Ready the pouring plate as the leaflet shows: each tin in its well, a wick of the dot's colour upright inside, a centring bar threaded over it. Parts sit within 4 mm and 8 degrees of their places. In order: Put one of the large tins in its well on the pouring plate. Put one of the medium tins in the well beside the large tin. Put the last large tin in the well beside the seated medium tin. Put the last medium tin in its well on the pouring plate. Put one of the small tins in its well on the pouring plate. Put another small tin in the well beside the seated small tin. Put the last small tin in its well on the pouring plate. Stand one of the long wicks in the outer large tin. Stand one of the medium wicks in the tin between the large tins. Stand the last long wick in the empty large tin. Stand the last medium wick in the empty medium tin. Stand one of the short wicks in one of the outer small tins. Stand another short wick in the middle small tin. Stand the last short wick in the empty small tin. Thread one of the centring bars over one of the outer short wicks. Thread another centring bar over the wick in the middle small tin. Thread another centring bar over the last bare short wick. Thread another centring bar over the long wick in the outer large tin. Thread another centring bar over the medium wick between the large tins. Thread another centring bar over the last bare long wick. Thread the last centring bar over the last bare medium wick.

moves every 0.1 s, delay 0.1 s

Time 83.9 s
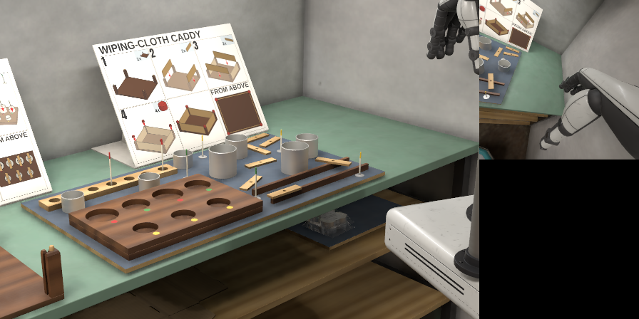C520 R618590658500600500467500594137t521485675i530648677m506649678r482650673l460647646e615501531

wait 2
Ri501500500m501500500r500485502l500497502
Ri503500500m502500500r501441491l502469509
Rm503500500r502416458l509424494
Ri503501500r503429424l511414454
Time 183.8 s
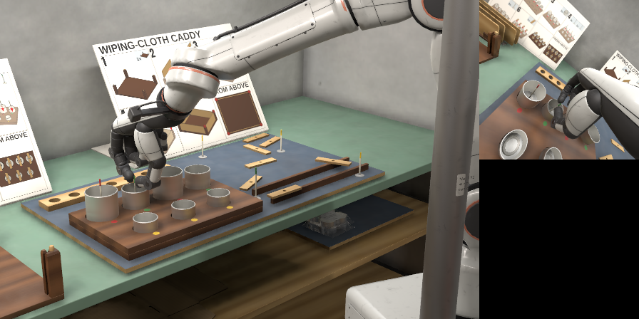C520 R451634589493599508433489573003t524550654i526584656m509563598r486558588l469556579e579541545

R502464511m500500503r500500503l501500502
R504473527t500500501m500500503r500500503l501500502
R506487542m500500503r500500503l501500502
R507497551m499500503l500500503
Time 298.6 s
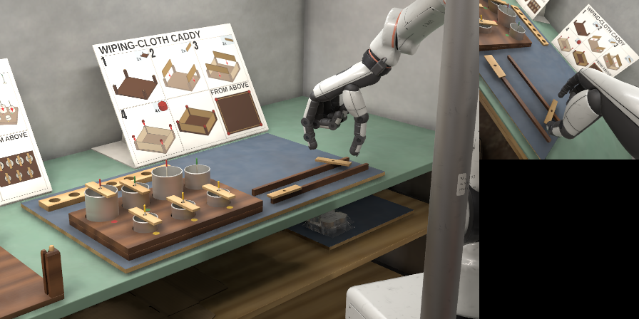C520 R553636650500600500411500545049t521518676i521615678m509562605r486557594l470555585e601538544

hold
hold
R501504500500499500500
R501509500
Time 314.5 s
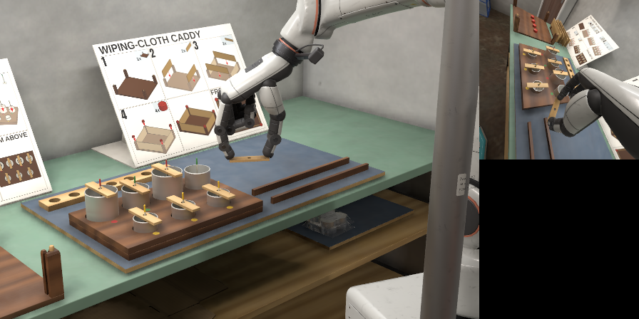C520 R504624610501600499400501497035t521528676i521605678m509563591r486560581l469559574e602538540

R484491503501519501500
R485492503501519501500
R486492502501519501500
R487493502502518501500
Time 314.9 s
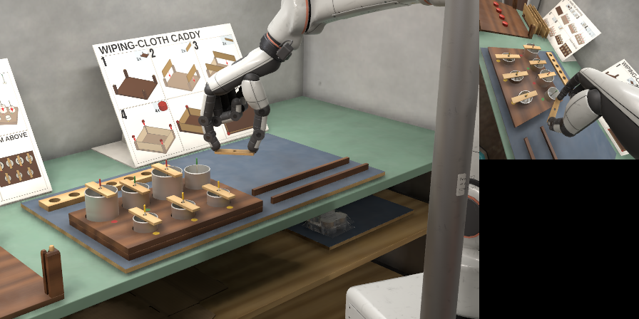C520 R497621611501600499403501526035t521528676i521605678m509563591r486560581l469559574e604538539

R488494502502518501500
R489494502501519501500
R490495502501518501500
R491496502501518500500
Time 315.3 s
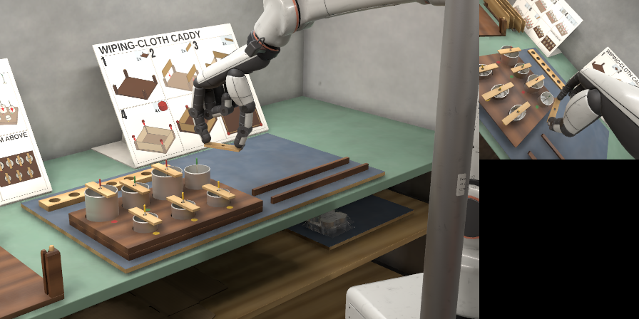C520 R492618612500600499415500552035t521528676i521605678m509563591r486560581l469559574e605538539

R492496501501518500500
R489496502501516500500
R484496502501513500500
R483499503501508500500
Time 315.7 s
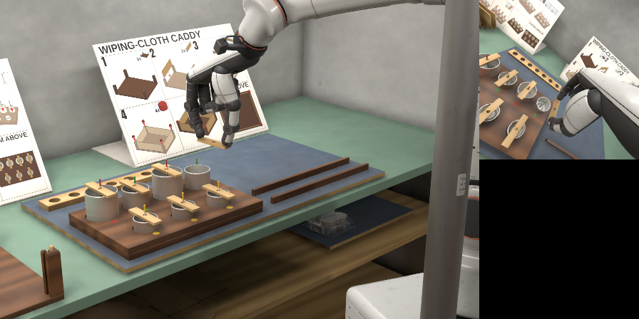C520 R487617613500600500431500572035t521528676i521605678m509563591r486560581l469559574e603538540

R485503503
R490506502
R496506501500500500500
R500503500
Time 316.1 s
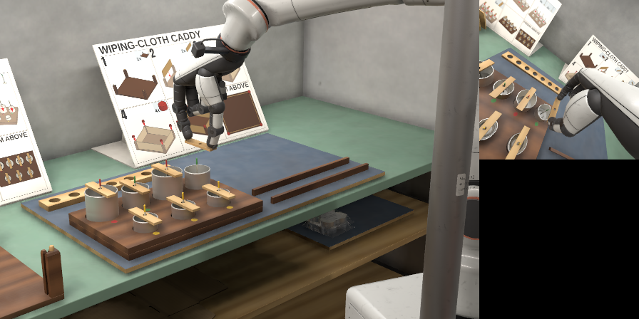C520 R481618614500600500434500575035t521528676i521605678m509563591r486560581l469559574e597538544

hold
hold
hold
R500502499
R498506498500501500500
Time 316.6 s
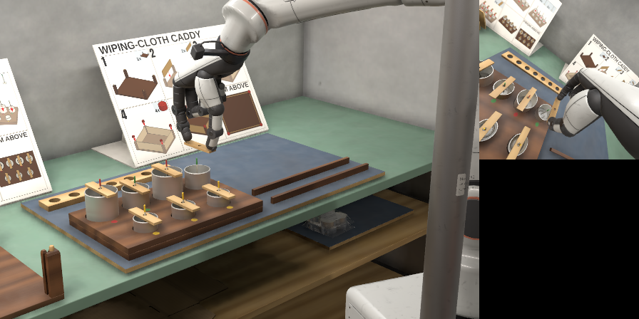C520 R480619614500600500434500575035t521528676i521605678m509563591r486560581l469559574e596538544

R497509497
R497509497500501500500
R499510498
R501512499
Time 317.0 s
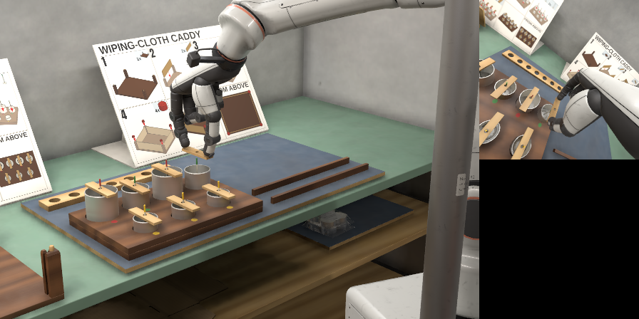C520 R479623613500600500435500576035t521528676i521605678m509563591r486560581l469559574e595538545

R502513500
R501512500
R501509500
R501505500
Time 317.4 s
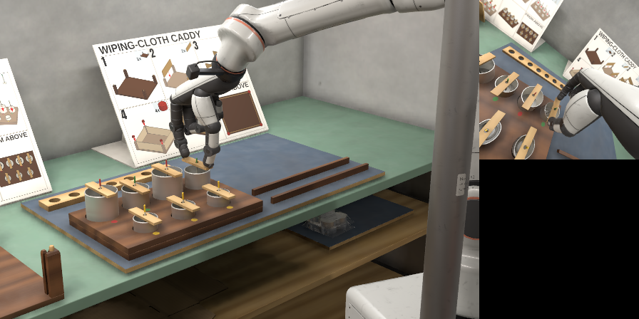C520 R479628612500600500435500576035t521528676i521605678m509563591r486560581l469559574e594538545

R501502500
hold
hold
hold
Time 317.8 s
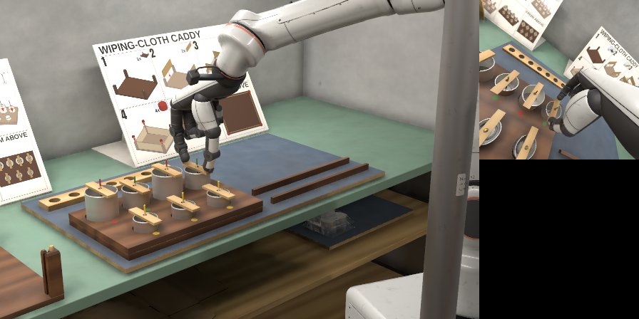C520 R479630613500600500435500576035t521528676i521605678m509563591r486560581l469559574e593538545

Rt500502500i500497500m500500501r500500501l500500501
R501500500t500497500i500502500m500499506r500499505l501498503
Rt500492500i500508500m500498511l501498508
Rt500490500i500510500m500498511r500498510l500498505
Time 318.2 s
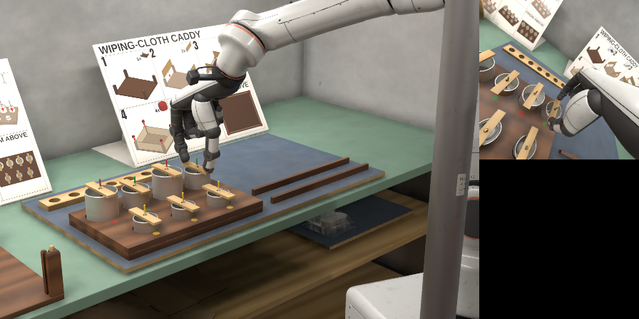C520 R479630612500600500435500576035t521528676i521605678m509563593r486559583l469558575e593538545

Ri500510500m500500508
Ri500504500r500498505l500500502
Ri500501500r500500502
Ri500499500l501500502
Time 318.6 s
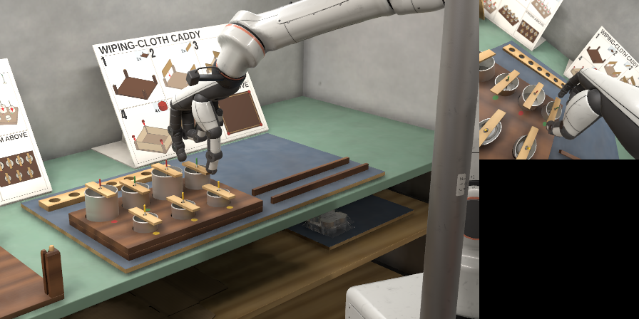C520 R479630613500600500435500576049t521518676i521616678m509562605r486557593l469556581e593538545

Rl501500502
R501498500
R501492500l500499502
R501483500
R502471500
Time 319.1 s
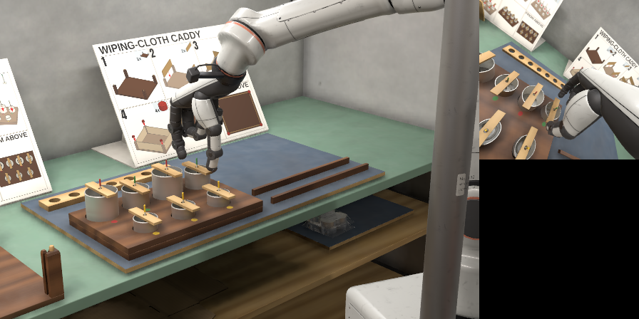C520 R479628613500600500435500576049t521518676i521615678m509562605r486557594l470556584e594538545

R503461503
R509457512
R516461521
R523471531
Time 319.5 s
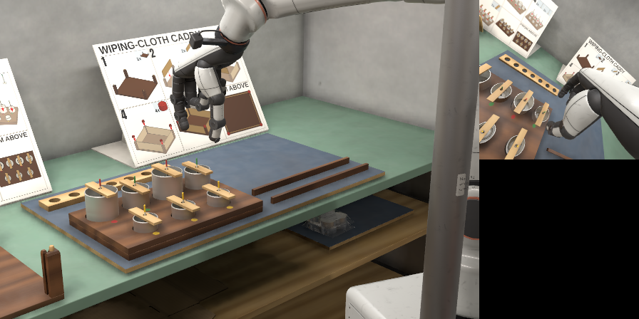C520 R481612616500600500435500576049t521518676i521615678m509562605r486557594l469555585e597538544

R527483537
R528492538
R525495535
R519497526
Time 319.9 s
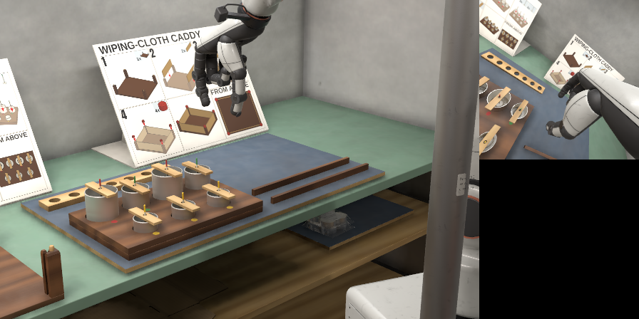C520 R492605631500600500435500576049t521518676i521615678m509562605r486557594l469555585e598538544

R513498517
R508499509
R505499505
hold
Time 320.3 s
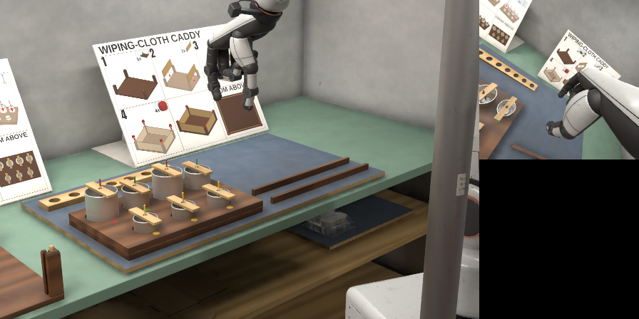C520 R497605638500600500435500576049t521518676i521615678m509562605r486557594l469555585e598538545

R501499500
hold
hold
hold
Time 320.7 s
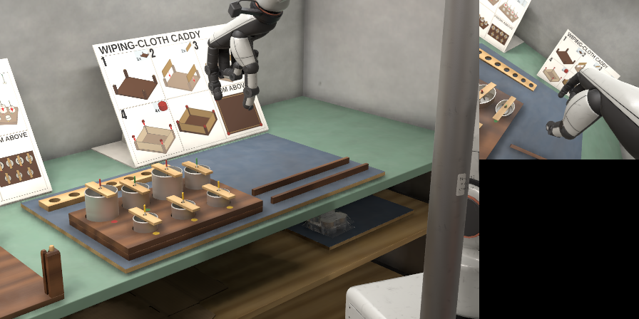C520 R497605638500600500435500576049t521518676i521615678m509562605r486557594l469555585e598538545

hold
hold
hold
hold
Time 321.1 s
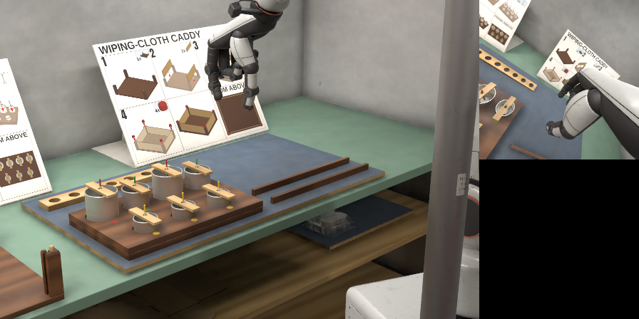C520 R497605638500600500435500576049t521518676i521615678m509562605r486557594l469555585e598538545

done
